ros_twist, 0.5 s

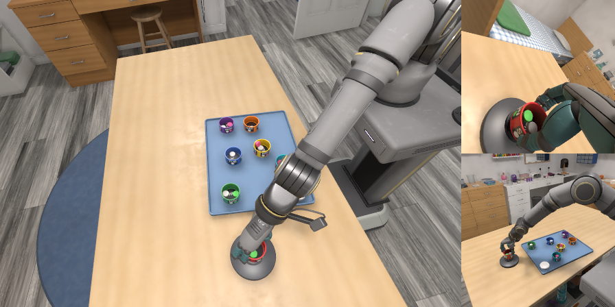R 550 313 63, 0 0 -100, 91 42 0, 44, tips 13 9 105, 20 66 105, 4 65 105. Base. Camera 597 437 606, -8 -58 -81, -97 23 -6

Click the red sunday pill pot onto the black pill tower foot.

twist: {linear: {x: 0.005, y: 0.005, z: -0.012}, angular: {x: 0.00, y: 0.00, z: 0.00}}
gripper: {position: 0.028}
thumb: {thumb_x: 0.002, thumb_y: 0.024, thumb_z: -0.018}
index: {index_x: 0.000, index_y: -0.014, index_z: -0.006}
middle: {middle_x: 0.000, middle_y: -0.011, middle_z: -0.007}
cmd_vel: {linear: {x: 0.000, y: 0.000}, angular: {z: 0.000}}
